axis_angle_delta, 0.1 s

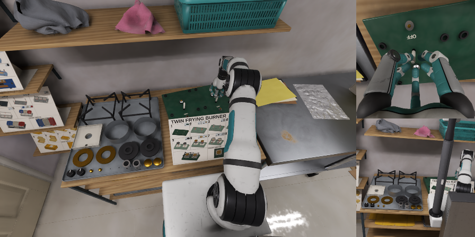R 740 -205 138, 0 0 -100, 81 59 0, 27, tips 0 -22 146, 20 -6 147, 13 17 147, -13 17 147, -20 -6 147. Base. Camera 17 175 896, 59 -8 -81, -14 -99 0

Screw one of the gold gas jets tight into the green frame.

position: -0.3 2.8 2.7; rotation: 0.62 0.54 -0.56 0.9; gripper: 2.7; thumb: 0.0 0.0 0.0; index: 0.0 0.0 0.0; middle: 0.0 0.0 0.0; ring: 0.0 0.0 0.0; little: 0.0 0.0 0.0
base: 0.0 0.0 0.0
